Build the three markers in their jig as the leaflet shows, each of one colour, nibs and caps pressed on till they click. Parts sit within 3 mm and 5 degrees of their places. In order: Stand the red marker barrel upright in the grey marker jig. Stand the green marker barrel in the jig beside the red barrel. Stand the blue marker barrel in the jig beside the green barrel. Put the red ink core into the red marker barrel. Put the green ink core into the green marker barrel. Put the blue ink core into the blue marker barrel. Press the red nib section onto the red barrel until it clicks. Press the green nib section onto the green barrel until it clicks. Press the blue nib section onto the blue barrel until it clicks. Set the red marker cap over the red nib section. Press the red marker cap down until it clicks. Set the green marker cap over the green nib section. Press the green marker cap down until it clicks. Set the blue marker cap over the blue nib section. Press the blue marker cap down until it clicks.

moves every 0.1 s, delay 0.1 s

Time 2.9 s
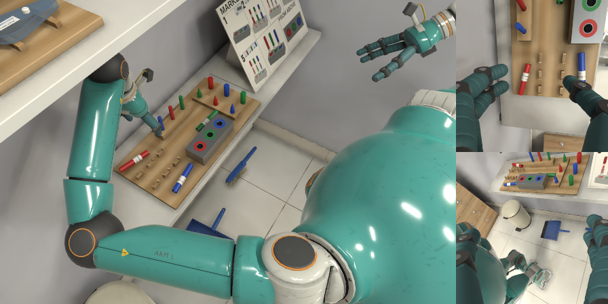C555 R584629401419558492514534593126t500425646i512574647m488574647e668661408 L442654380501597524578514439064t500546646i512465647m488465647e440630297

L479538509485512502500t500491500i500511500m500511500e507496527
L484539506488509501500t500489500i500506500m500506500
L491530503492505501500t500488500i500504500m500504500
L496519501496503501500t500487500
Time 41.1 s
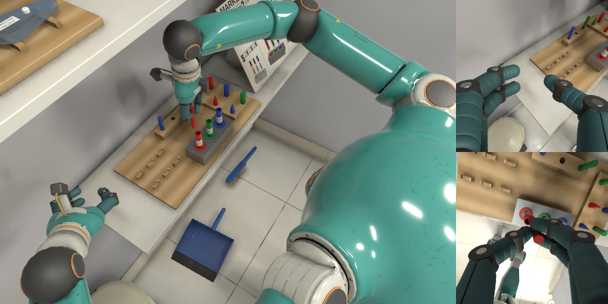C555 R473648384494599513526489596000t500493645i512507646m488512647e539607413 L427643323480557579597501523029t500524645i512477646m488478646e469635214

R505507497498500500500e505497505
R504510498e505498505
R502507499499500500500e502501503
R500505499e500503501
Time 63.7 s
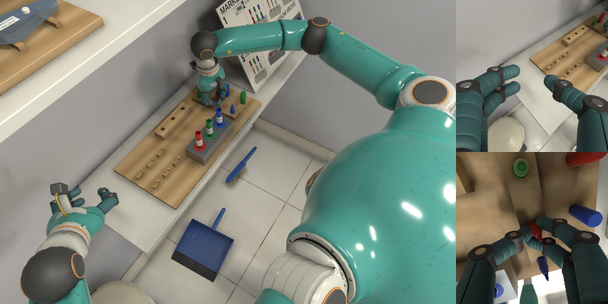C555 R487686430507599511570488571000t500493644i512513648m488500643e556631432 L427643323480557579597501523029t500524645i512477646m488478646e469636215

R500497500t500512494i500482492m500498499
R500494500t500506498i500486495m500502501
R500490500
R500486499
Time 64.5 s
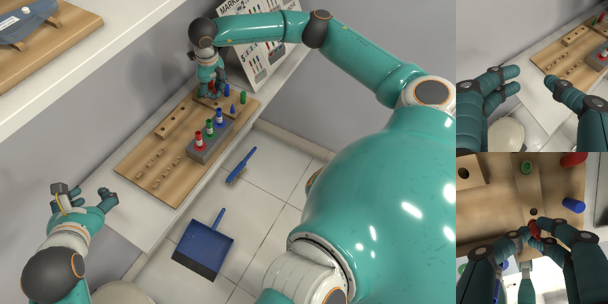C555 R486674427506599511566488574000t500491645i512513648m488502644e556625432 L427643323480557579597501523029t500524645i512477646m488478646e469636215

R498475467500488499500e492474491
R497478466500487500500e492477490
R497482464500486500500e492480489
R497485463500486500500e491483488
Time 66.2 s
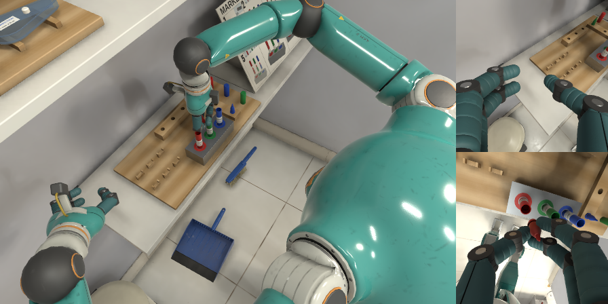C555 R480657383500599513526488596000t500491645i512513648m488502644e542606415 L427643323480557579597501523029t500524645i512477646m488478646e469636215

R491508499
R495508499
R498507499
R499505500
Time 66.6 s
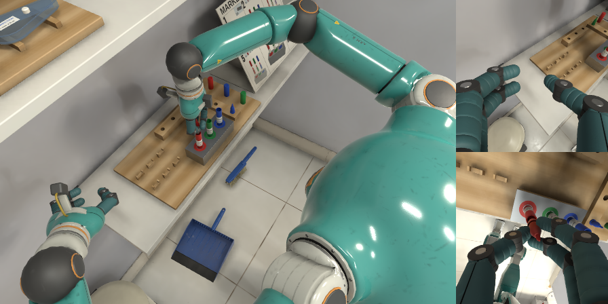C555 R476660383500599512526489596000t500491645i512513648m488502644e540608413 L427643323480557579597501523029t500524645i512477646m488478646e469636215

R500505500
R500505500
R500505500i500485494
R500505500
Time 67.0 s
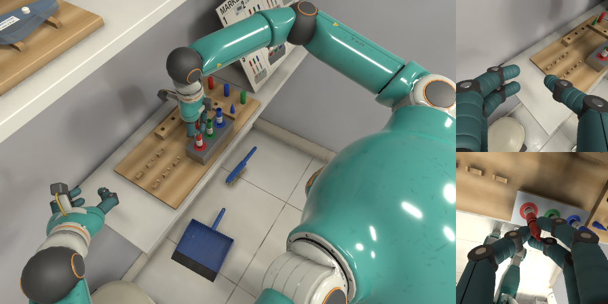C555 R476662383500599512526489596000t500491645i512513648m488502644e539609414 L427643323480557579597501523029t500524645i512477646m488478646e469636215

hold
hold
hold
R500503500i500485493m500499499
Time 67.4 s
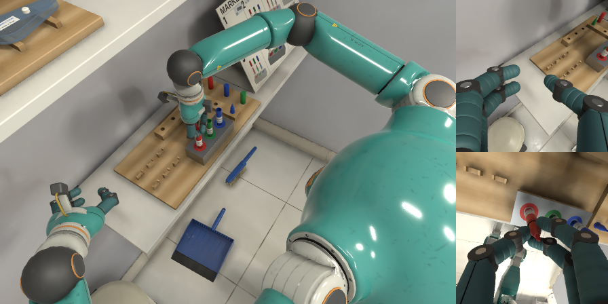C555 R476664383500599512526489596000t500491645i512513648m488502644e539610414 L427643323480557579597501523029t500524645i512477646m488478646e469636215

R500505500t500508496
R500506500
R500508500t500511495i500483492m500497499
R500510500t500512495i500481492m500496499
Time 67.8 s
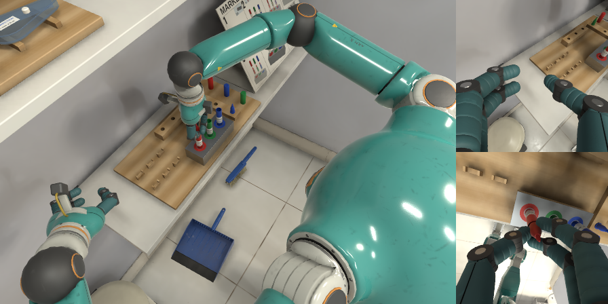C555 R476665382500599512526489596000t500492645i512513647m488501643e539610414 L427643323480557579597501523029t500524645i512477646m488478646e469636215

R500512500t500514494i500479491m500494498
R500512500499499499500t500515493i500477490m500492497
R501514500t500520489i500479491m500491495
Rt500521488i500478491m500491495
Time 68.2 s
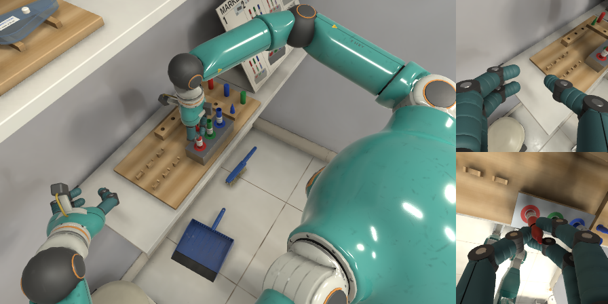C555 R476666382499599512526489596000t500493644i512513647m488500643e539611414 L427643323480557579597501523029t500524645i512477646m488478646e469636215

hold
Rt500519489
hold
R501511501t500514493i500482494m500494497
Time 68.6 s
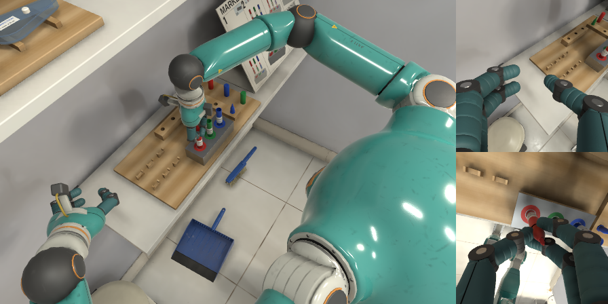C555 R476666382499599512526489596000t500495643i512514647m488499643e539611414 L427643323480557579597501523029t500524645i512477646m488478646e469636215

R500506501500500499500t500505498i500494498m500498499
R500501500t500499500i500501500m500501500
R500500500t500498500i500502500m500502500
Rt500497500i500503500m500503500
R500500500t500496500i500504500m500504500
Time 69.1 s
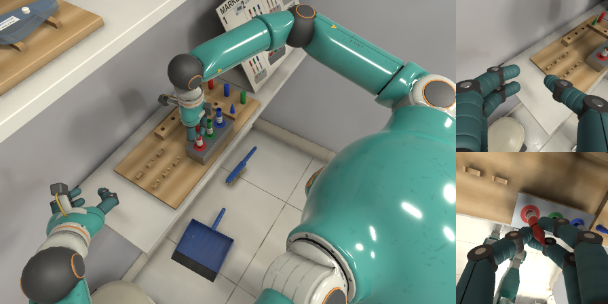C555 R476666382499599512526488596000t500493644i512516647m488501643e539611414 L427643323480557579597501523029t500524645i512477646m488478646e469636215

R500498500t500488501i500510499m500517502
R500494500t500487501i500510499m500520503
R500489500500500501500t500489501m500521503
R500485499t500494501i500501500m500510502
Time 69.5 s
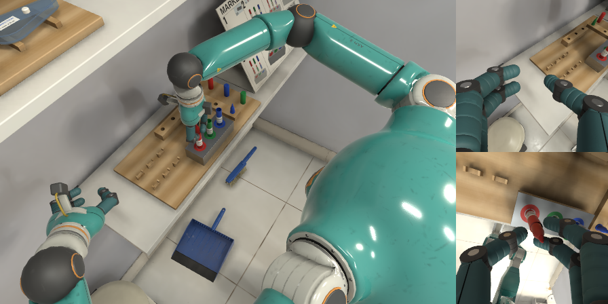C555 R476665382500599512526488596017t500483644i512523647m488512644e539610414 L427643323480557579597501523029t500524645i512477646m488478646e469636215

R500480501t500499501i500496500m500502501
R499474506500501500500m500498501
R498469513500502499500i500495500
R498473527500504499500t500503500i500499500m500499500
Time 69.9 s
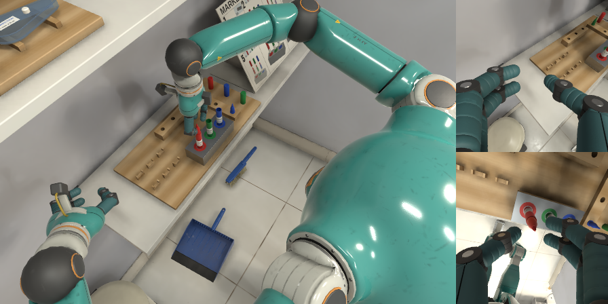C555 R476656383499599512526489596027t500478645i512523646m488522646e540606413 L427643323480557579597501523029t500524645i512477646m488478646e469636215

R497479540500506500500t500508497i500495498m500494498
R497490547500507500500t500499500i500498500m500499500
R496498550501507499500t500498500
R496507550501508499500m500502501
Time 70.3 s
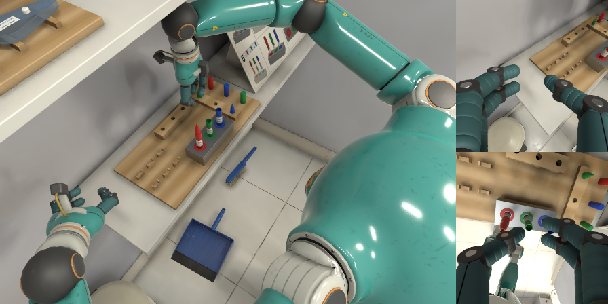C555 R475646399500599512534489593018t500483644i512520645m488518646e544602416 L427643323480557579597501523029t500524645i512477646m488478646e469636215

R496513548500509500500
R496519546500509500500
R497524544501509500500
R497530539501508500500
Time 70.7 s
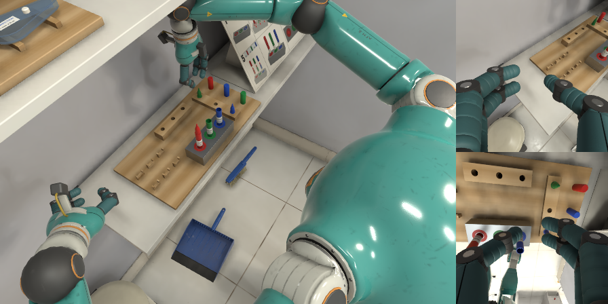C555 R474652420503599511546488588023t500479645i512520646m488519647e545606419 L427643323480557579597501523029t500524645i512477646m488478646e469636215

R497535534501507500500
R498539525501505500500
R499540518501504500500
R499532510
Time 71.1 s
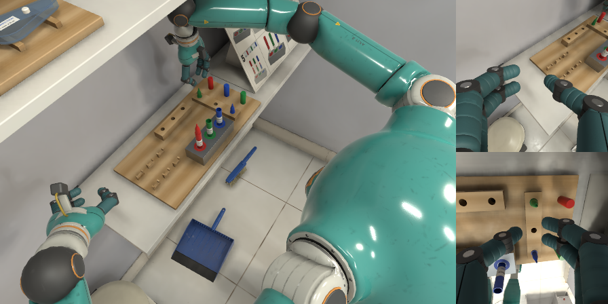C555 R474667435505599512555487583023t500479645i512520646m488520647e545615421 L427643323480557579597501523029t500524645i512477646m488478646e469636215

R499520503501501500500
R500509500
hold
hold
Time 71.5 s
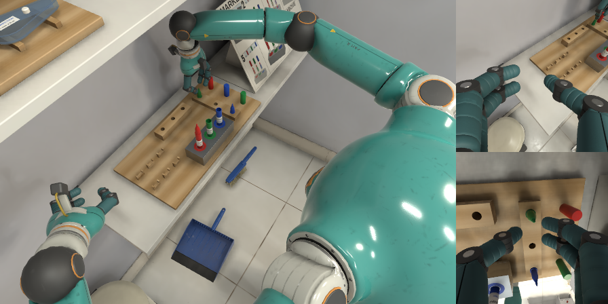C555 R474677438506599513557486581023t500479645i512520646m488520647e544620422 L427643323480557579597501523029t500524645i512477646m488478646e469636215

hold
R499503501
R499508501
R499516501499500501500
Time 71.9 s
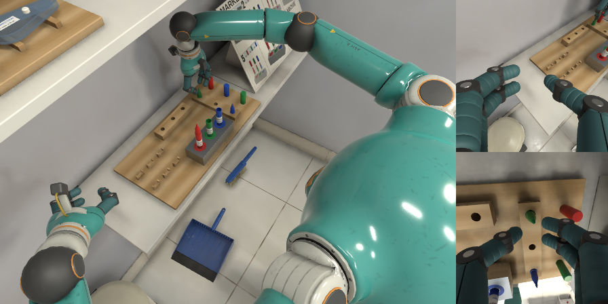C555 R474678438506599513557486581023t500479645i512520646m488520647e544620422 L427643323480557579597501523029t500524645i512477646m488478646e469636215

R499520501t500503500i500496500m500496500
R500518501t500504500m500495500
R500511500i500496500m500495500
R500505500t500504500i500495500m500495500
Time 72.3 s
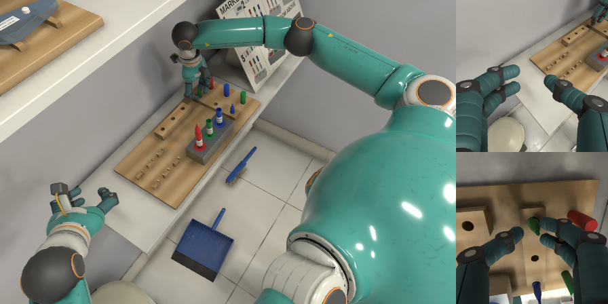C555 R473685439505599512557488581017t500482645i512517646m488516647e544624422 L427643323480557579597501523029t500524645i512477646m488478646e469636215

R500502500500501500500t500504500m500495500
Rt500504500i500495500m500495500
Rt500504500i500495500m500495500
Rt500504500i500499500m500495500
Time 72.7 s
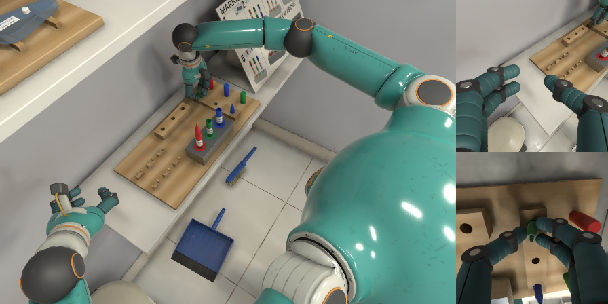C555 R473686439505599512558488581008t500486645i512513647m488511647e544625422 L427643323480557579597501523029t500524645i512477646m488478646e469636215

Rt500499500i500501500m500495500
Rt500501500i500498499m500499500
Rt500507497i500491497m500495497
Rt500516493i500485495m500490495
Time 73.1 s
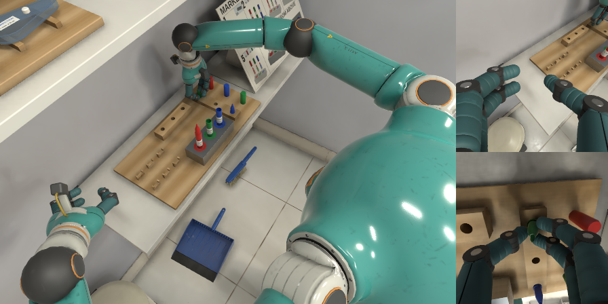C555 R473686439505599512558488581006t500487645i512513647m488507647e544625422 L427643323480557579597501523029t500524645i512477646m488478646e469636215

Rt500520489i500482492m500486492
Rt500518491i500482492m500489495
Ri500479491m500492496
R500499500t500515493
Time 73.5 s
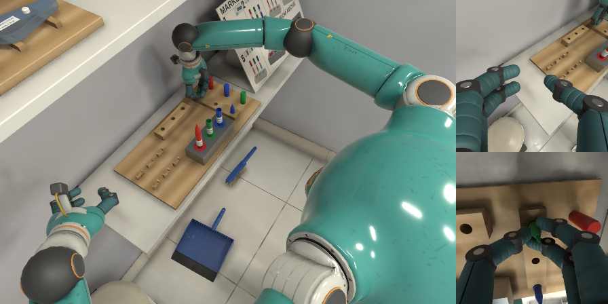C555 R473686439505599512558488581000t500492643i512513647m488499642e544625422 L427643323480557579597501523029t500524645i512477646m488478646e469636215

R500497500
R500494500
R500490500
R501486498
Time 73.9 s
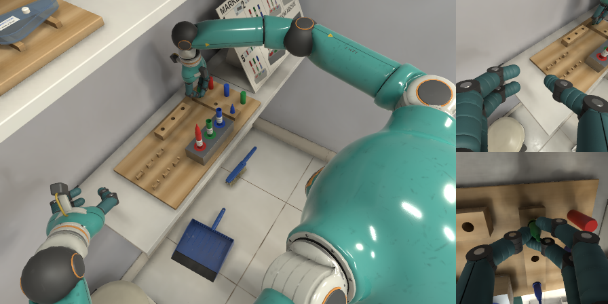C555 R473684439505599512558488581000t500492644i512513647m488499642e544624422 L427643323480557579597501523029t500524645i512477646m488478646e469636215

R503479491500498500500
R506473482500496500500i500478490
R510472470500493500500
R514474462500491500500
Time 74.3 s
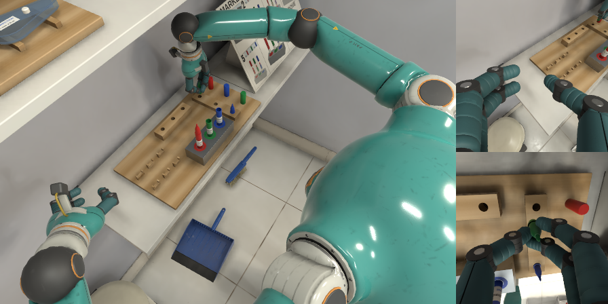C555 R475674433504599512554488583000t500492644i512513647m488499642e546619423 L427643323480557579597501523029t500524645i512477646m488478646e469636215

R515477459500489500500
R515479458499488499500
R515482457499489499500
R515483457500489499500e502487498
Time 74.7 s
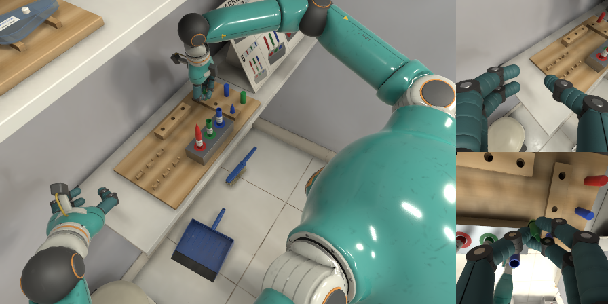C555 R481664414502599513539488591000t500492644i512513647m488499642e551612426 L427643323480557579597501523029t500524645i512477646m488478646e469636215

R514485457500490500500e499486496
R513488459499493500500
R510493469499496499500
R507497481500498499500
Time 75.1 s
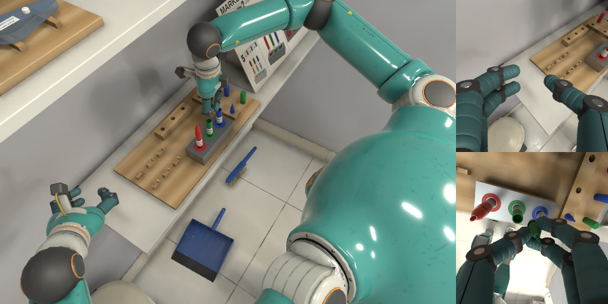C555 R486658396500599513527487595000t500492644i512513647m488499642e551607425 L427643323480557579597501523029t500524645i512477646m488478646e469636215

R503499491
hold
R500500500499500500500
hold
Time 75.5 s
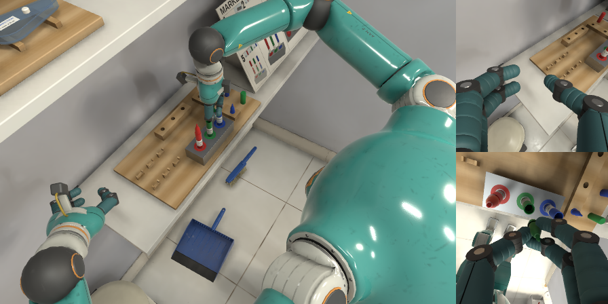C555 R487658392500599513526487596000t500492644i512513647m488499642e550606423 L427643323480557579597501523029t500524645i512477646m488478646e469636215

R499500501i500477489
R496501501
R492502501499500500500
R491505501
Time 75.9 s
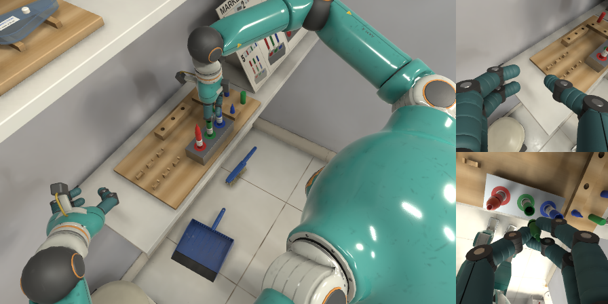C555 R486658393500599512526488596000t500492644i512513647m488499642e550606423 L427643323480557579597501523029t500524645i512477646m488478646e469636215

R491508501498500499500
R495508501
R498506500
R500505500t500514494
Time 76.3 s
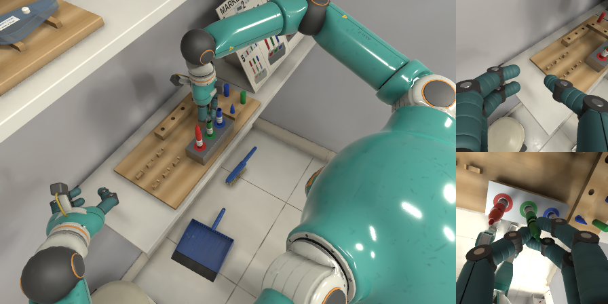C555 R483661393501599510526490596000t500492644i512513647m488499642e547609422 L427643323480557579597501523029t500524645i512477646m488478646e469636215

R500505500
R500505500
R500505500
R500504500t500515493m500493497
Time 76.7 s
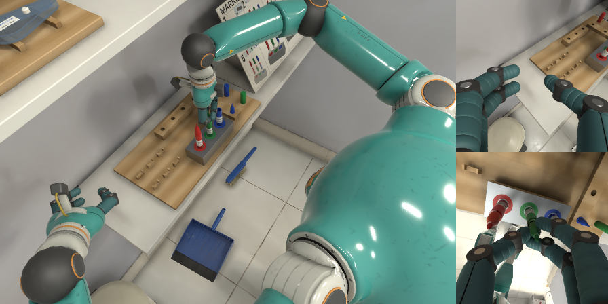C555 R483663393501599510526490596000t500491644i512512647m488498642e547610422 L427643323480557579597501523029t500524645i512477646m488478646e469636215

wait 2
Ri500476488
Rt500517491i500475487m500492495
R500502500t500518491m500491495
R500505500i500474487
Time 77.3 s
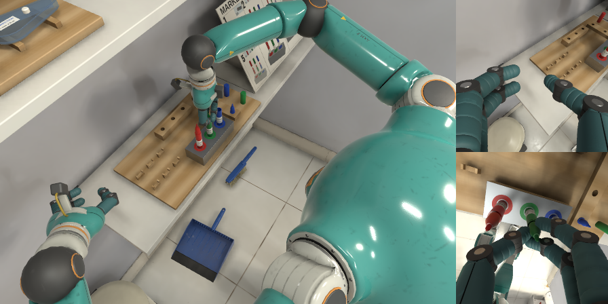C555 R483664393501599510526490596000t500491644i512512647m488498643e547610423 L427643323480557579597501523029t500524645i512477646m488478646e469636215

R500506500
R500508500
R500510500500500500500
R500512500
